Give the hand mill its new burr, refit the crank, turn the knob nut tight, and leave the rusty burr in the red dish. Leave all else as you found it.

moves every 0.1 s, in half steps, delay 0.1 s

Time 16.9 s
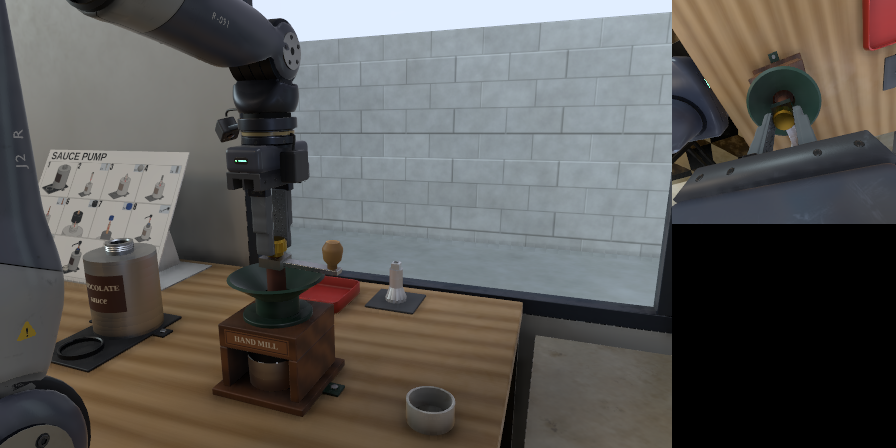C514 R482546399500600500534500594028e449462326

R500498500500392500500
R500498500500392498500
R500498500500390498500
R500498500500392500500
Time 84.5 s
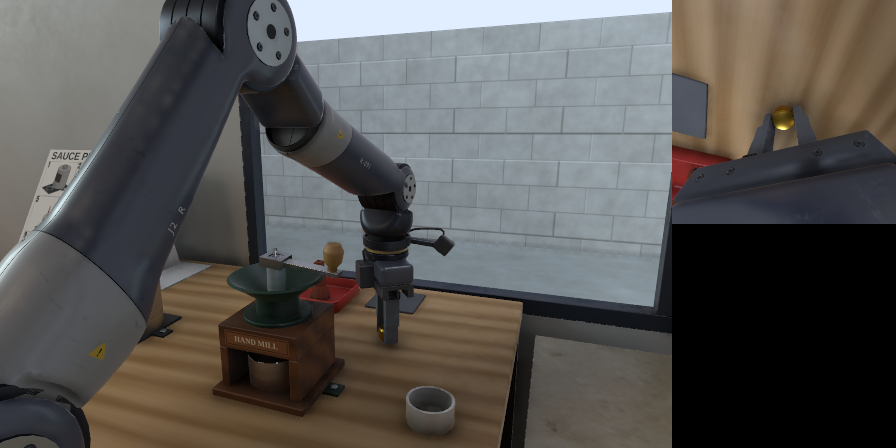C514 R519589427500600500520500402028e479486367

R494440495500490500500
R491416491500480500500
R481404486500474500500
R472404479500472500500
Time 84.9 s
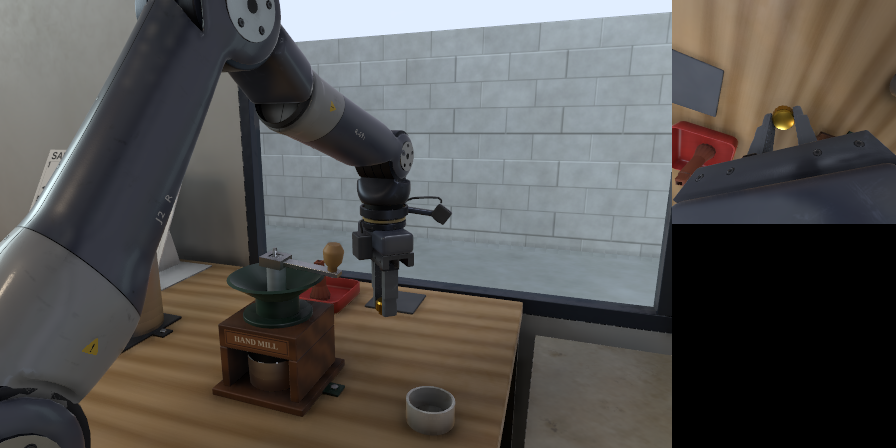C514 R518576426500600500530500404028e476481363

R461410470500472500500
R453418464500472502500
R444424457500472502500
R438432454500472500500
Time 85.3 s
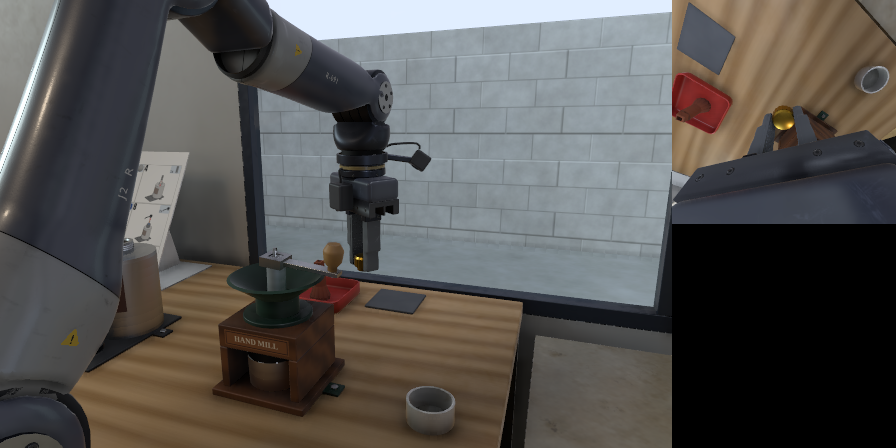C514 R509556419500600500549500413028e468472352

R432438450500472500500
R429446447498472500500
R425456445498472502500
R425466445500474502500
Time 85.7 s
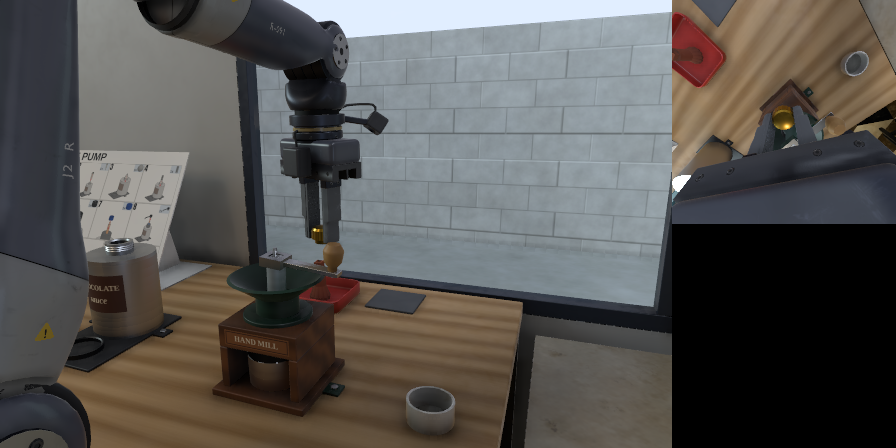C514 R494544408501600500567500426028e457465338

R436484452500478502500
R451498465500484500500
R476504482498492500500
R493502493
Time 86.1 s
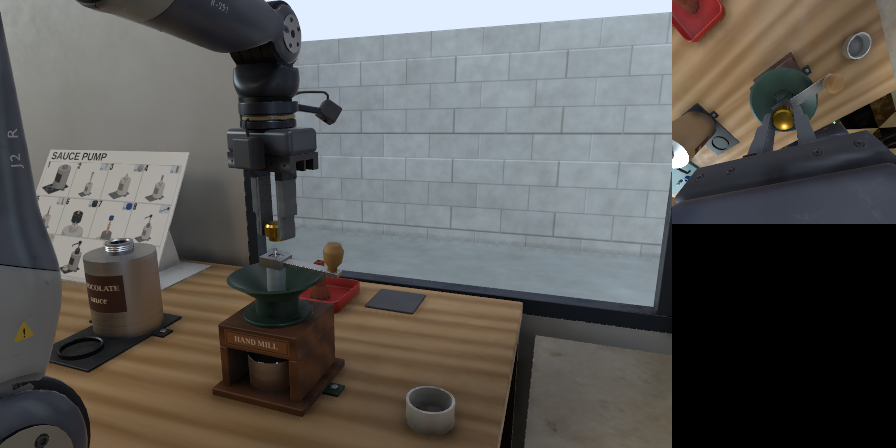C514 R482541399501600500577500436028e448462325

R500500500500500502500
hold
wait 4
R502500498
hold
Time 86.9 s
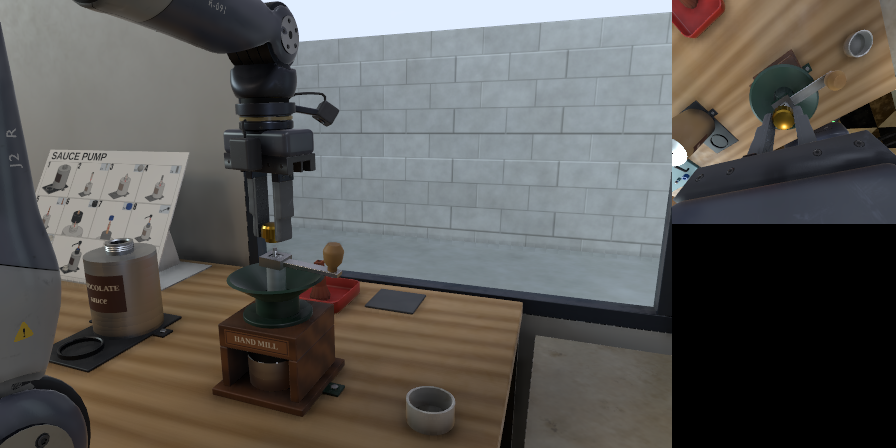C514 R481541399500600500577500437028e448462324

hold
hold
R500504500
R500512500
R500518500
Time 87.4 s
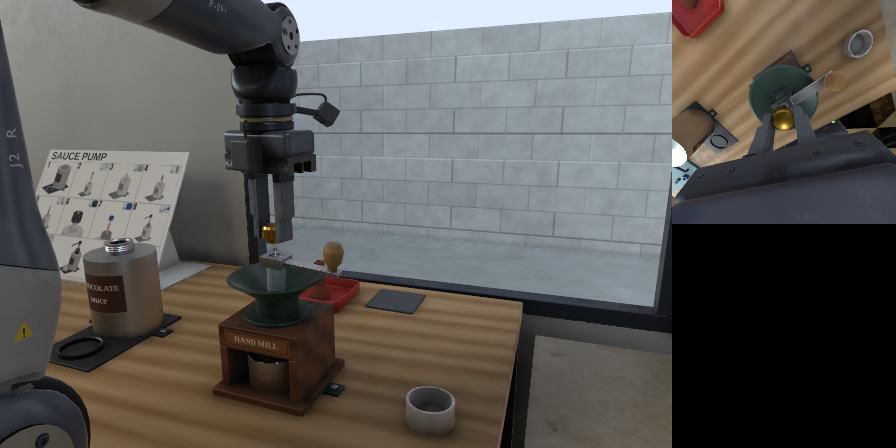C514 R482542399500600500577500437028e448462324

R500518500500506500500
R500510498500544500500
R500502500502586500500
R500500500500606500500
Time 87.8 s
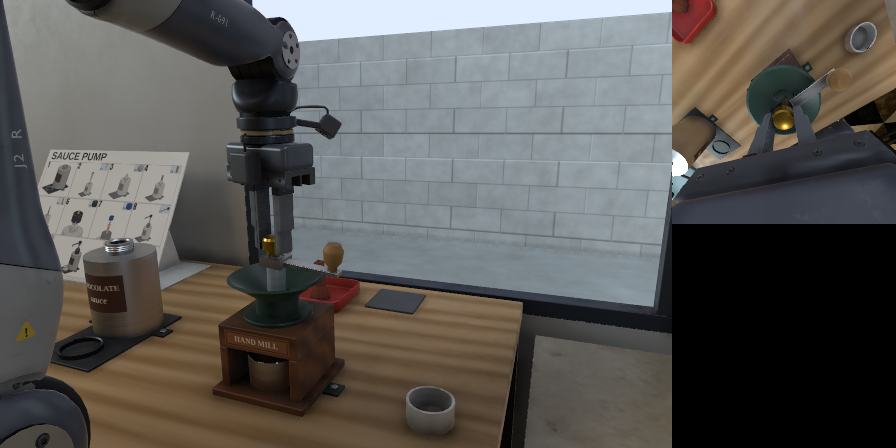C514 R482545399500600500568500427028e449462325

R502500498500610500500
R502500498502610500500
R502500498500608500500
R502500496500608500500
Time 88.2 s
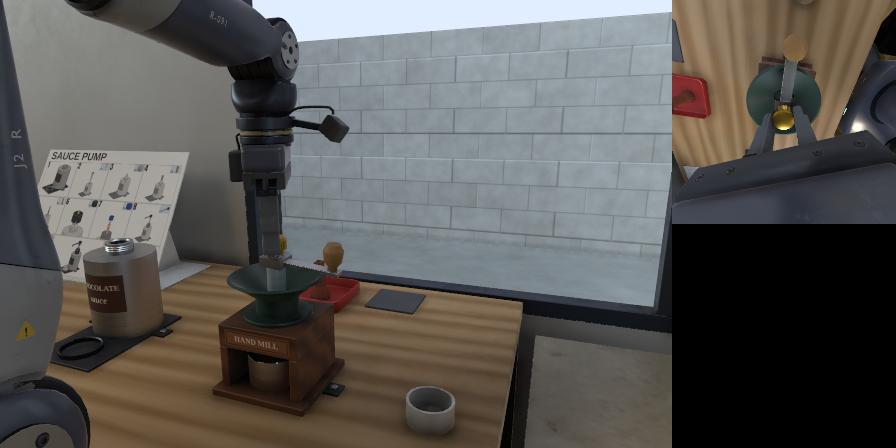C514 R481545399500600500494500400028e449462325

R500500496500610500500
R500500496500608500500
R500500496500610500500
R501500494502608500500
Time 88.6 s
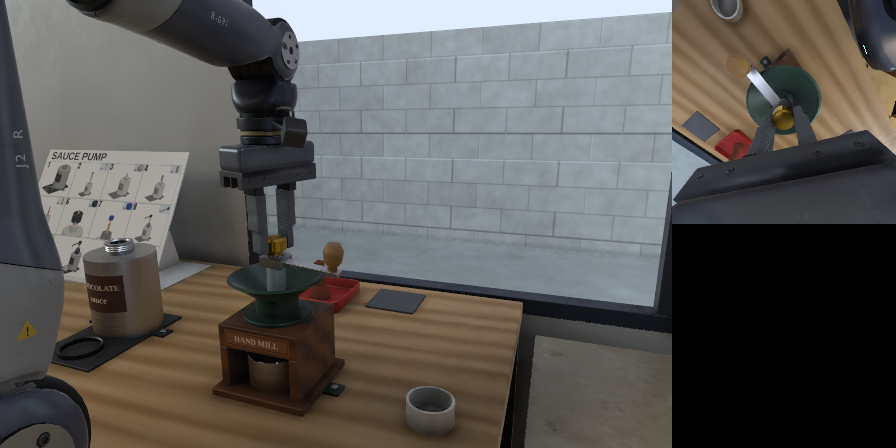C514 R482545400500600500422500437028e449462326

R501500494502608500500
R499500494500608502500
R499500494500610502500
R499500494500610502500
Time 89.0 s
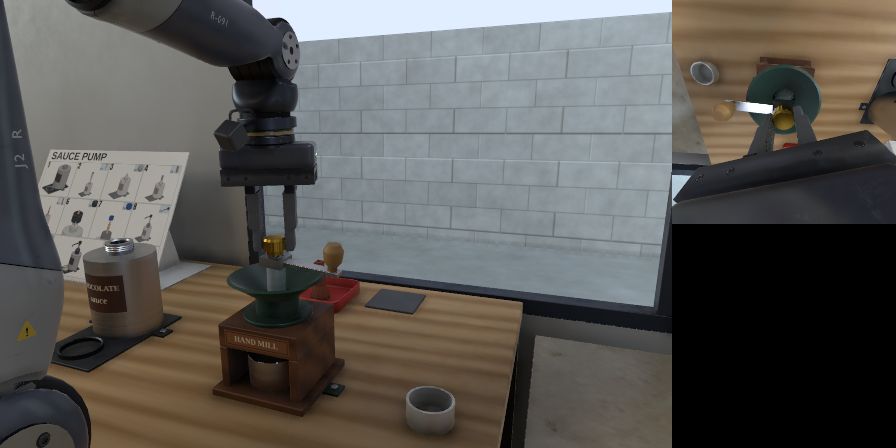C514 R482545400500600501401500513028e449462325

R497500494500610502500
R497500494500608504500
R496500496500610504500
R496500496500610502500
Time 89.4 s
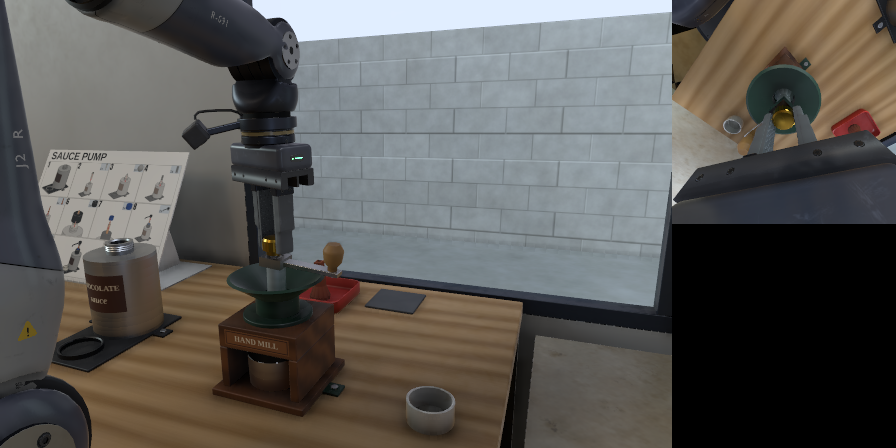C514 R482545400501600500442500582028e449462325

R496500496502608502500
R494500497502610502500
R494500497502610502500
R496500498502608502500
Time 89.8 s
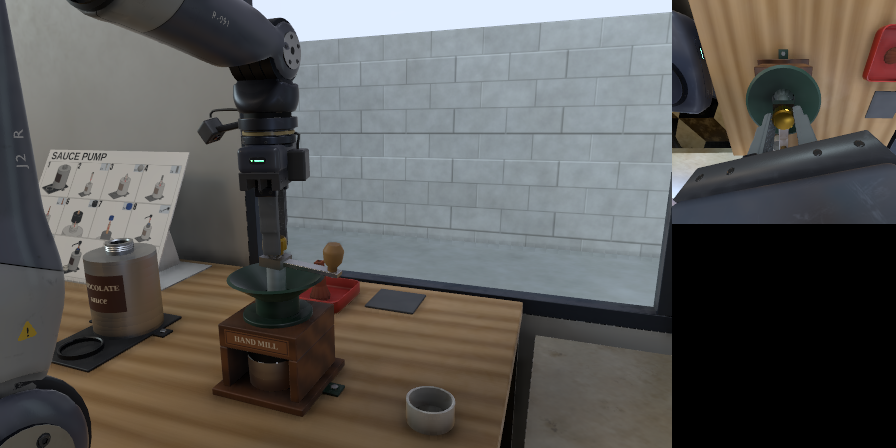C514 R482545399501600500521500598028e449462326

R496500498502610502500
R496500500502608500500
R496500500502608500500
R496500500502608500500
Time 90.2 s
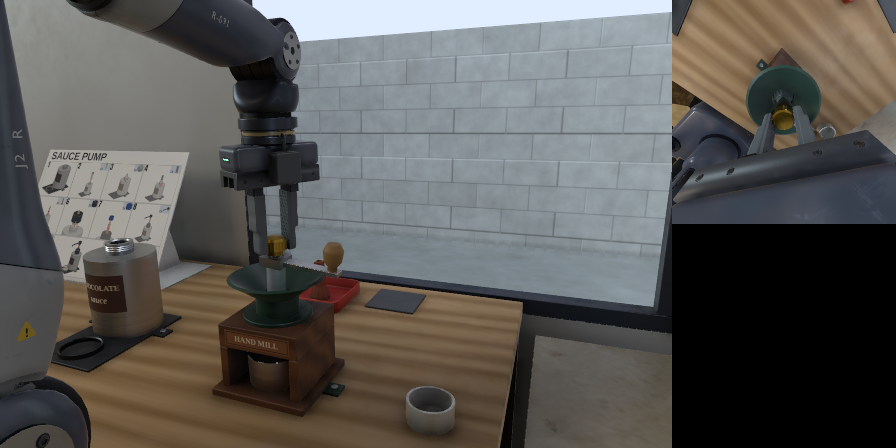C514 R482546399500600500586500551028e449462326

R498500500502602500500
R498500500502564500500
hold
hold
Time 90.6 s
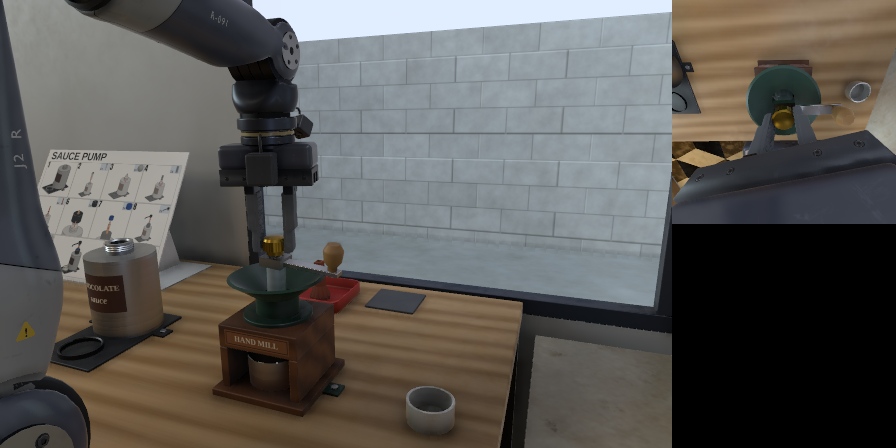C514 R482546399500600500599500486028e449462325

hold
R498502500500500500510
R498502500500500500509
hold
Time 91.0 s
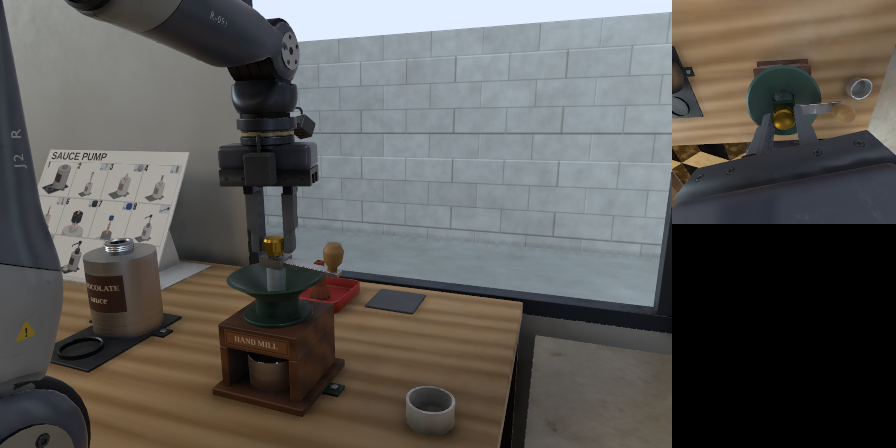C514 R482546399500600500599500484034e449462325

hold
R500498500500476500500
R502498500500432500500
R502498498500402500500
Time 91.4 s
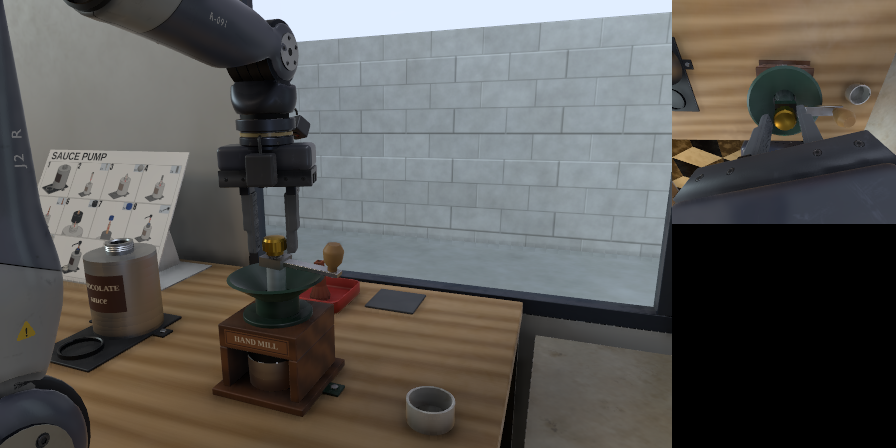C514 R481546399500600500600500498037e449462326

R500500498500392500500
R500500498500392500500
R500500500500392500500
R500498498500390500500
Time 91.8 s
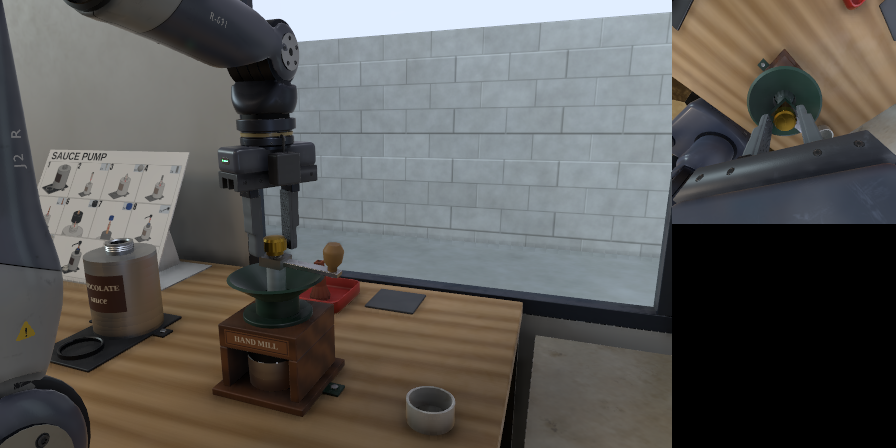C514 R482546399500600500571500571037e449462325

R500498498500390500500
R500500498500392500500
R500500500500392500500
R500500500500392500500
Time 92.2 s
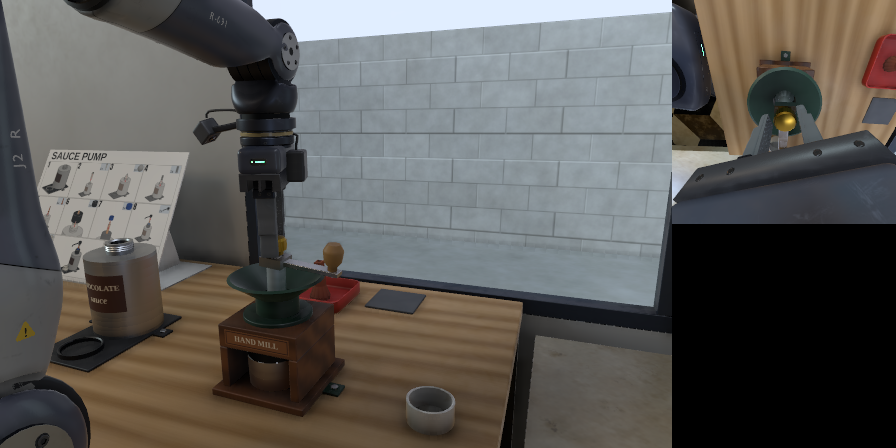C514 R481546399500600500495500600037e449462325

R502498498500392500500
R502498498500390498500
R500498498500392498500
R500500498498392500500
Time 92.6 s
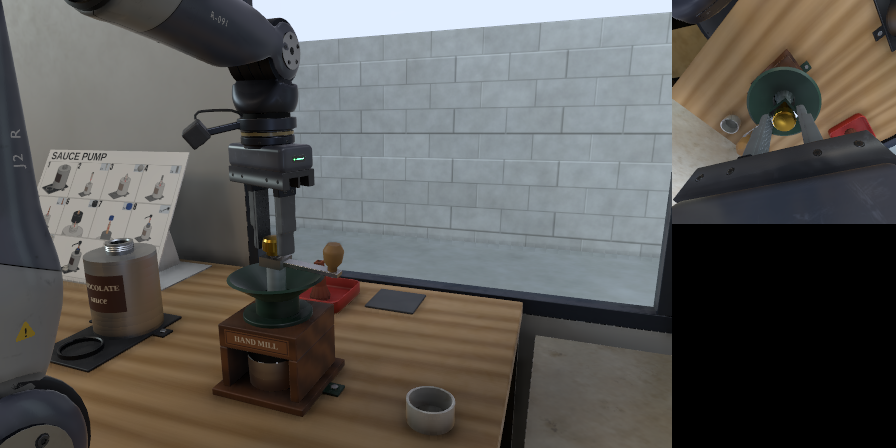C514 R482546399500600500424500565037e449462325

R500500500498390500500
R500500500500390500500
R500498498500390500500
R502498498500392500500
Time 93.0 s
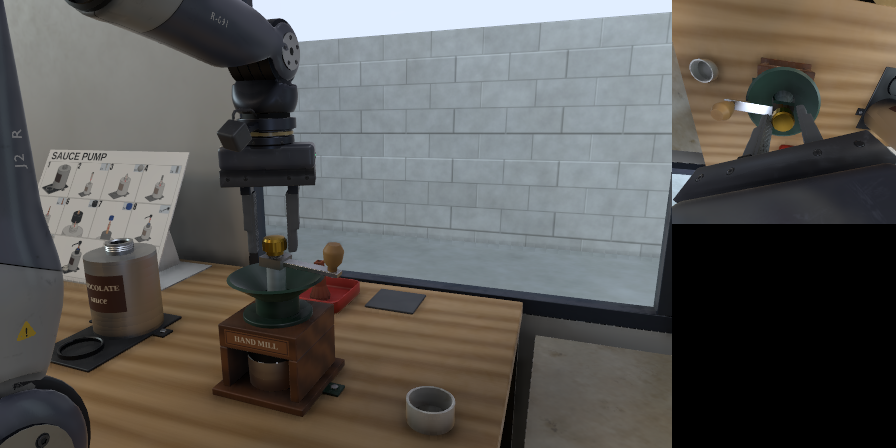C514 R481546399500600500401500488037e449462326

R502500500500392498500
R500500500500392498500
R500498498500392500500
R500498498500392500500
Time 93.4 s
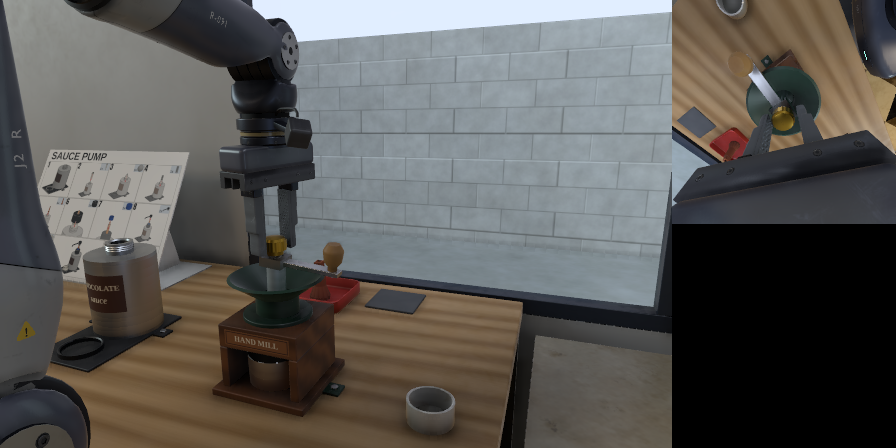C514 R482545399500600500442500419037e449462325

R500500500500394500500
R500500500500392500500
R500500498500392500500
R500498498500390498500
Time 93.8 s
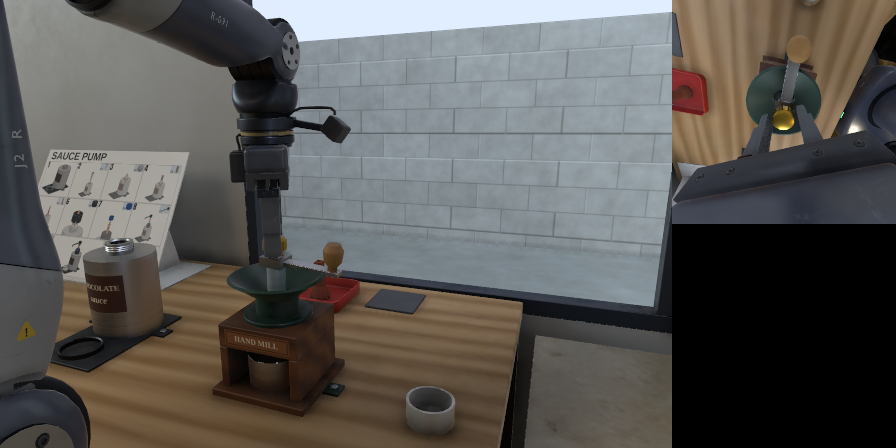C514 R482545399500600500519500402037e449462326

R500498498500392498500
R500500498500418500500
R502500500500460500500
hold
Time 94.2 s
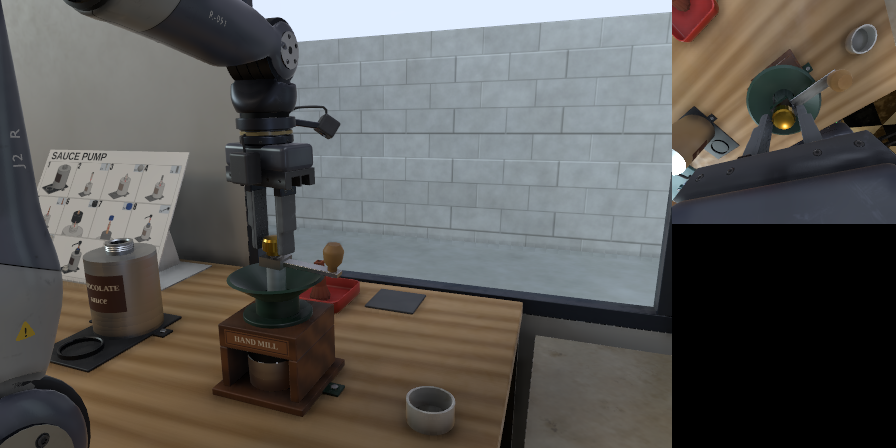C514 R482545399500600500577500436037e449462325

hold
R500500498500500500482
hold
hold
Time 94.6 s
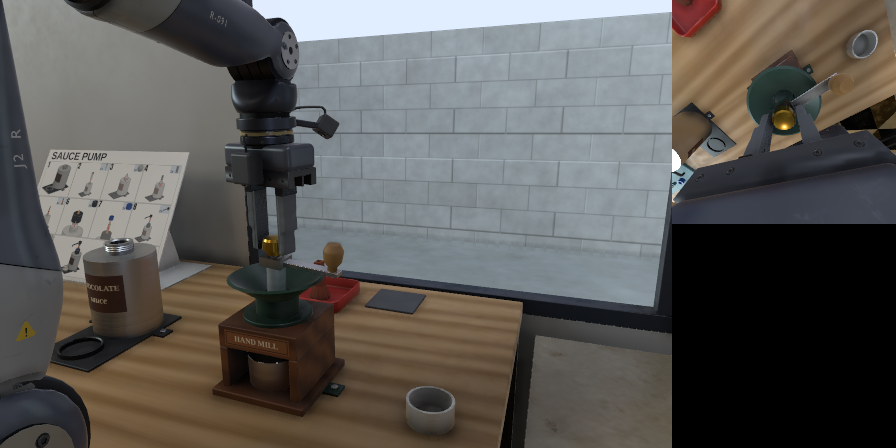C514 R482545399500600500578500437031e449462325

hold
hold
hold
R500498498500526500500
R500498498500568500500
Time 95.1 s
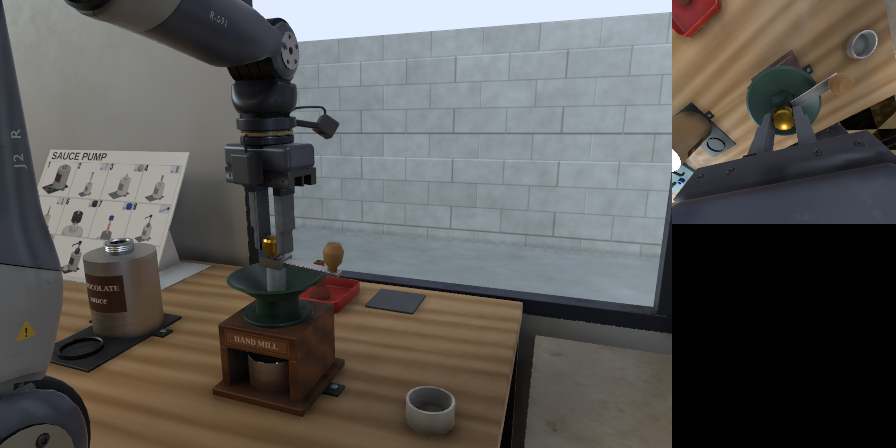C514 R482545399500600500576500435028e449462325

R500498498500598500500
R500498498500608502500
R500498498502610502500
R500500498502608500500
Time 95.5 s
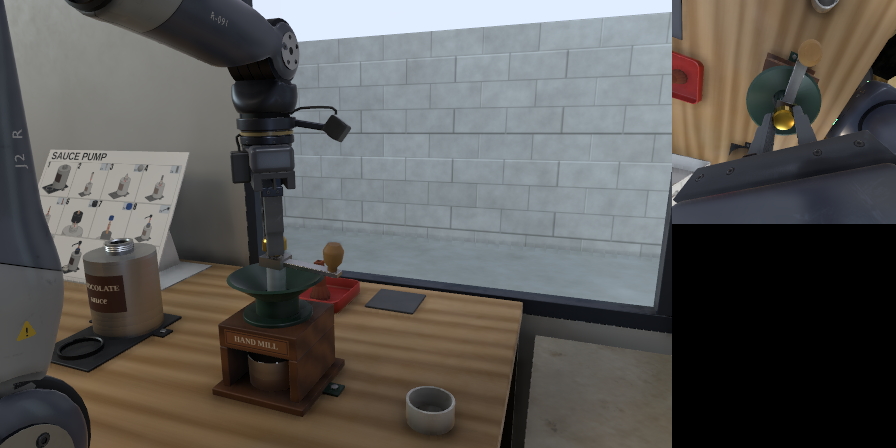C514 R482546399500600500514500401028e449462326

R500500498500608500500
R500500496500608500500
R500500496502608500500
R500500496500608500500
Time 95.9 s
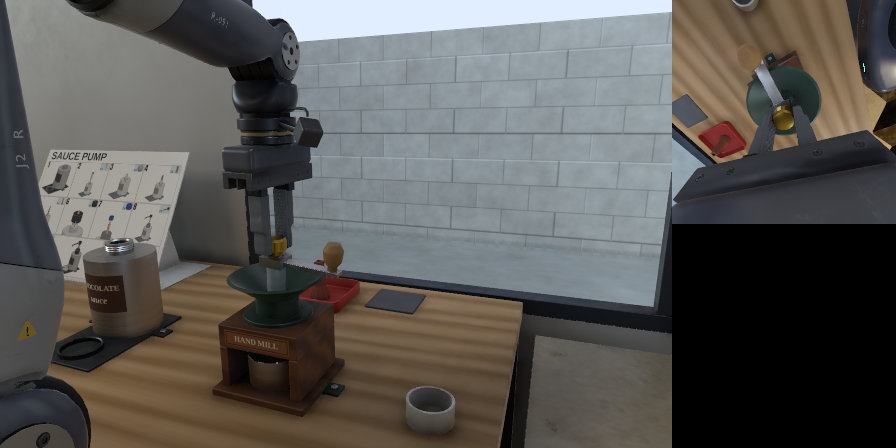C514 R482546400500600500437500423028e449462326

R500500496500608500500
R498500496500608500500
R498500496500608500500
R498500496500610500500
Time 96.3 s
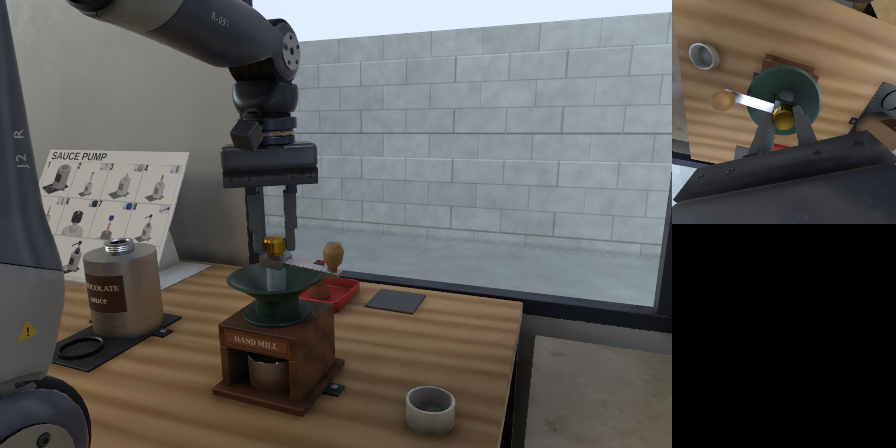C514 R482546400500600500400500493028e449462326

R498500496500610502500
R498500496500608502500
R496500496500608500500
R496500496502608500500
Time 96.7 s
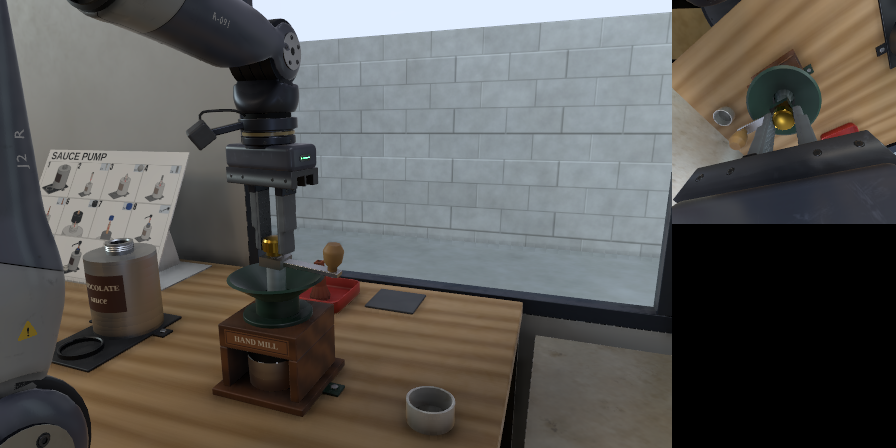C514 R482546400500600500427500568028e449462326

R496500496502610502500
R496500496502610502500
R496500496502608502500
R496500498502606502500
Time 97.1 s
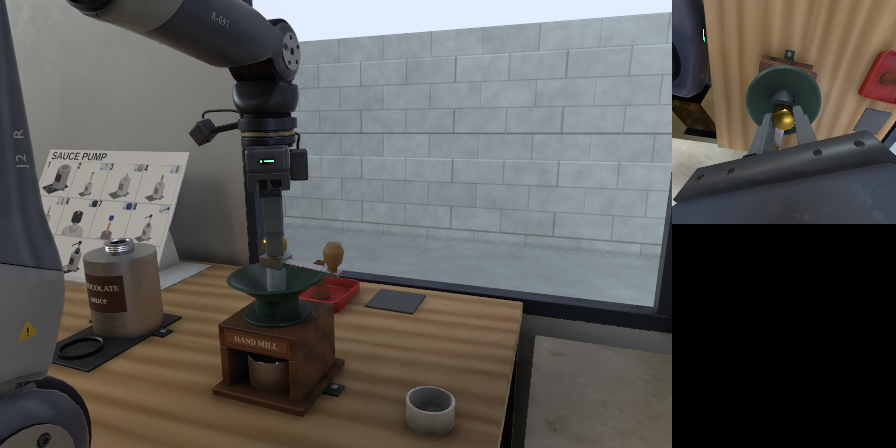C514 R482546399501600500501500600028e449462326

R496500498502610502500
R496500498502608502500
R496500498502608500500
R496500498502608500500
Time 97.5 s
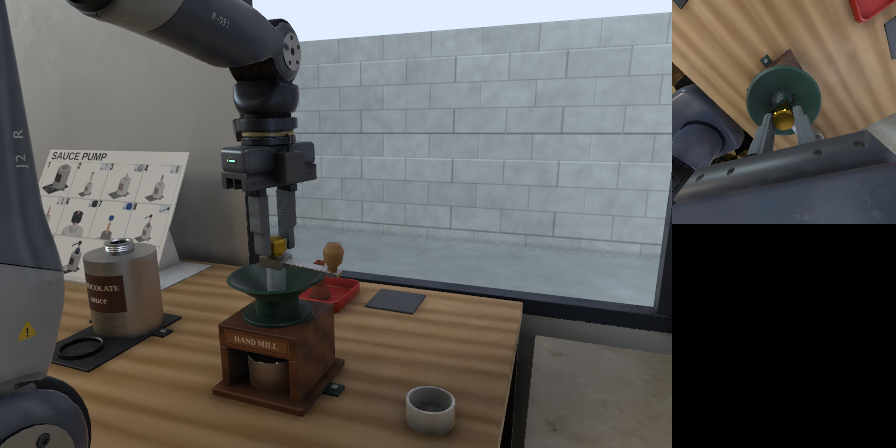C514 R482546399500600500574500568028e449462326

R498500500502608500500
R498500500502608500500
R498500500502586500500
R498500500502542500500
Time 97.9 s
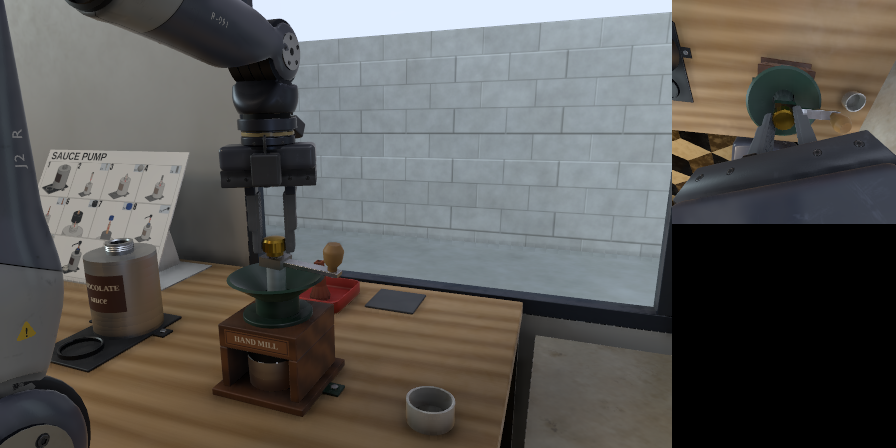C514 R482546399500600500600500494028e449462326

hold
hold
R498500500500498500510
R498500500500498500509
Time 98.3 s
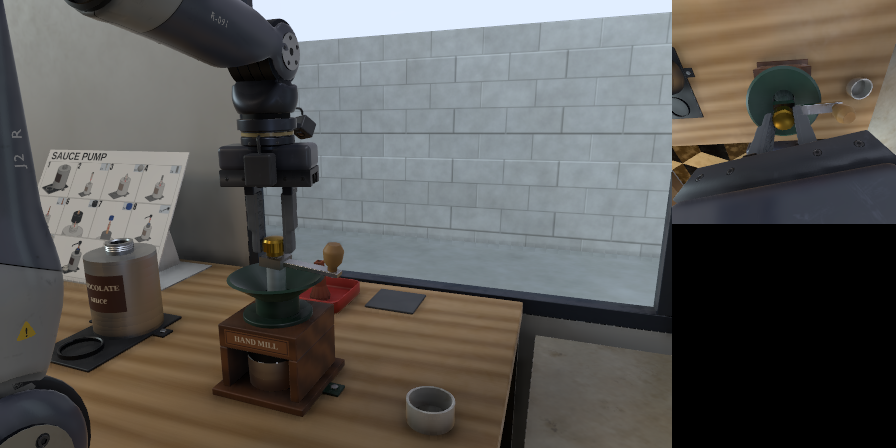C514 R482546399500600500599500484028e449462325

hold
hold
R500498498500492500500
R500498498500454500500
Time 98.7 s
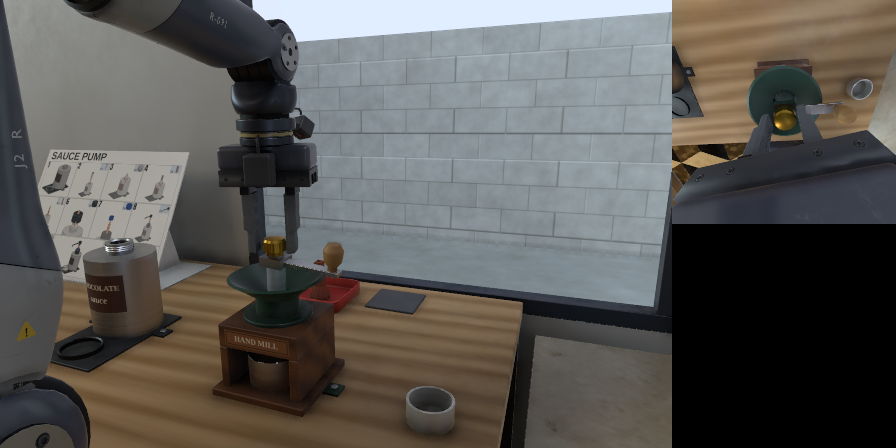C514 R481546399500600500599500485037e449462326

R502500498500414500500
R502500500500396500500
R500500500500392500500
R500498498500390500500
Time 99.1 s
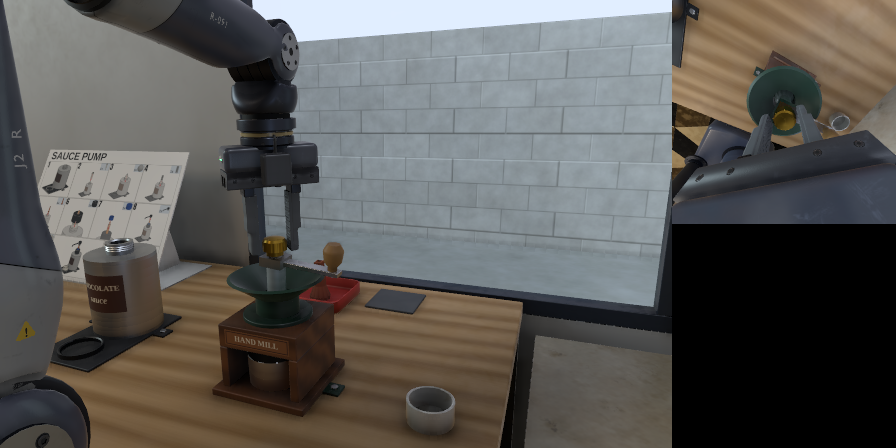C514 R482546399500600500588500547037e449462325

R500498498500392500500
R500500498500390500500
R500500500500392500500
R500498500500392500500
